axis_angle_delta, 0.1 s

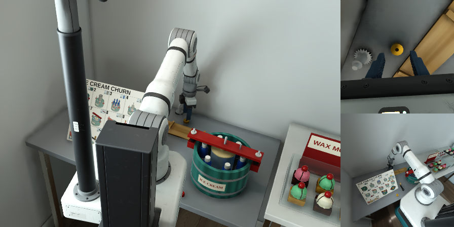R 683 -64 796, 0 0 -100, -91 -40 0, 50. Base. Camera -750 -182 1852, 80 11 -59, 18 -98 6

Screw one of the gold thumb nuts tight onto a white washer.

position: 0.0 -0.1 -2.1
